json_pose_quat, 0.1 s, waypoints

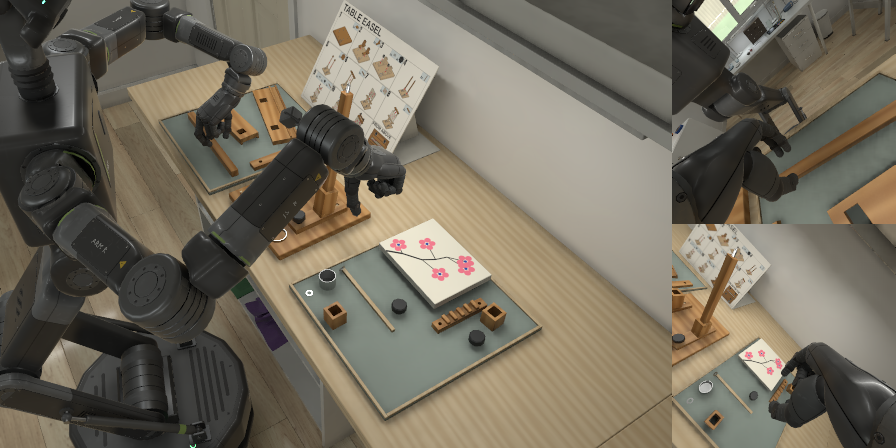R 504 -340 1192, 0 1 -100, 87 50 1, 26, tips 15 18 124, 15 75 126, 6 44 74, -10 40 66, -21 39 60. L 307 255 941, 0 0 -100, 97 25 0, 32, tips 15 -23 124, 24 -70 125, 6 -71 126, -10 -40 66, -22 -40 59. Base. Camera 237 -1059 1887, 20 68 -70, 96 -28 0
{"right": {"position": [0.504, -0.340, 1.192], "rotation": [0.001, -0.502, -0.865, -0.004], "gripper": 0.026, "thumb": [0.015, 0.018, 0.124], "index": [0.015, 0.075, 0.126], "middle": [0.006, 0.044, 0.074], "ring": [-0.010, 0.040, 0.066], "little": [-0.021, 0.039, 0.060]}, "left": {"position": [0.307, 0.255, 0.941], "rotation": [0.000, 0.613, 0.790, 0.001], "gripper": 0.032, "thumb": [0.015, -0.023, 0.124], "index": [0.024, -0.070, 0.125], "middle": [0.006, -0.071, 0.126], "ring": [-0.010, -0.040, 0.066], "little": [-0.022, -0.040, 0.059]}, "base": [0.000, 0.000, 0.000]}

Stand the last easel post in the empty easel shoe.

{"right": {"position": [0.504, -0.341, 1.192], "rotation": [0.001, -0.507, -0.862, -0.003], "gripper": 0.027, "middle": [0.007, 0.044, 0.074]}, "left": {"position": [0.307, 0.257, 0.903], "rotation": [0.001, 0.614, 0.789, 0.001], "index": [0.024, -0.071, 0.125], "little": [-0.021, -0.040, 0.059]}}
